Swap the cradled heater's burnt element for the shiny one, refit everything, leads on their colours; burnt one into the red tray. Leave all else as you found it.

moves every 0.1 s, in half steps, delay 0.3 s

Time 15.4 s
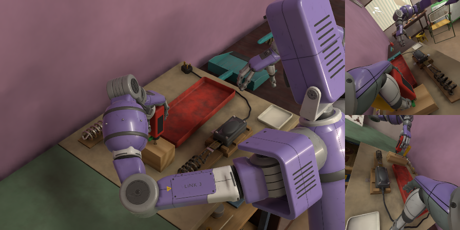C540 R579736574499600500402500481096t515488623i521606624m504606625r487607622e674702565 L492729513505600505441507420052t515487624i521420625m504420625r488419622e486714428

Lt500496500m500503500r500503500
Lt500494500m500505500r500505500
Lm500505500r500505500
Lt500495500m500505500r500505500
Lt500496500m500501500r500505500
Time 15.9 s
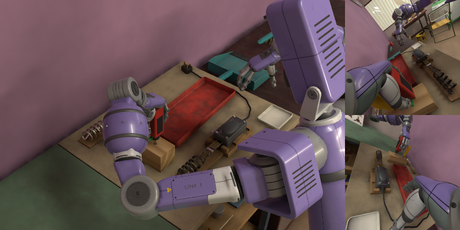C540 R580736574499600500402500481096t515488623i521606624m504606625r487607622e674702565 L492731513504600505441507420050t515485625i521420625m504421625r488420622e487714428

Lt500496500r500505500
Lt501490498i500506500m500504499r500502500
Lt503467489i499520497m500512497
Lt507449474i499532491m500519494r500507498
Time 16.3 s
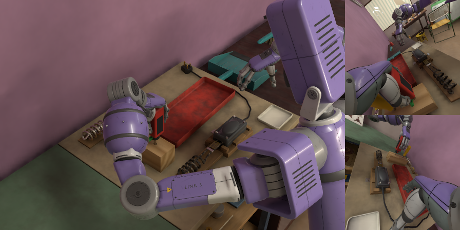C540 R580736574499600500402500481096t515488623i521606624m504606625r487607622e674702565 L492731513504600505441507420043t515480625i521420625m504424626r488427622e487714428

Lt508445468i499529490m500521492r501510497
Lt508444467i500531489m501524492r501510497
Lr501509498
Lt507444466
